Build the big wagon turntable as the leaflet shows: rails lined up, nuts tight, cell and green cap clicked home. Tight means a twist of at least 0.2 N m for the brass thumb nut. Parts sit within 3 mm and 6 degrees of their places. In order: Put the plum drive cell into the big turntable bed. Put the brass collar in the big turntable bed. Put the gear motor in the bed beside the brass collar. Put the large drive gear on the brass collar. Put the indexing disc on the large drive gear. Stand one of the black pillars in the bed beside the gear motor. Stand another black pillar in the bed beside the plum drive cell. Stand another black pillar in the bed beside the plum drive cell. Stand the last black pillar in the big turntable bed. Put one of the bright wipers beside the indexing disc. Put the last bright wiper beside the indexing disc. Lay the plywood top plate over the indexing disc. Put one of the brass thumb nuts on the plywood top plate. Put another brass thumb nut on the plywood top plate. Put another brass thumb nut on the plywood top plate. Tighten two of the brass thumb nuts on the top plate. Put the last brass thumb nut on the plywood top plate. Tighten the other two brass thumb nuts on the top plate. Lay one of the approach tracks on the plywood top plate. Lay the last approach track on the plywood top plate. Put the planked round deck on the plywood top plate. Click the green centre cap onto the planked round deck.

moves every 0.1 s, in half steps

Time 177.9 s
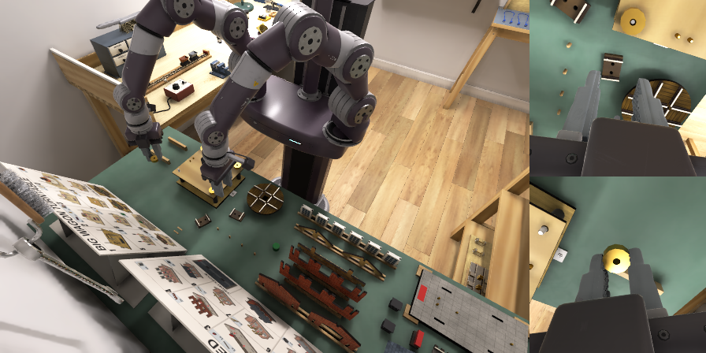C550 R407661405499600500402499480023e442553435 L466655369500600500547500589034e514553392

R590498477500450497500
R575498481500458497500
R559498487499468498500
R543500490499478498500
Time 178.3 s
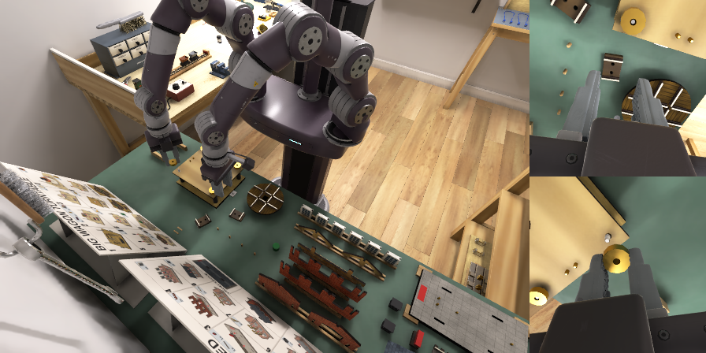C550 R421661401500600500411500454023e450549434 L466655369500600500547500589034e514553392

R525500495500488500500
hold
hold
hold
R501508502
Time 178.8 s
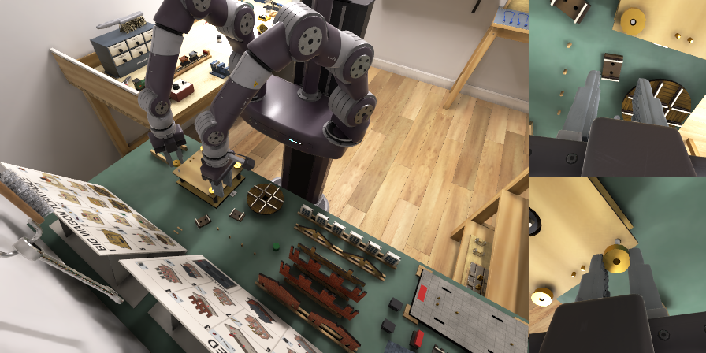C550 R423661401500600500413500451023e452549433 L466655369500600500547500589034e514553392

R500518503
R500522503500500500500
R500520503
R501516502
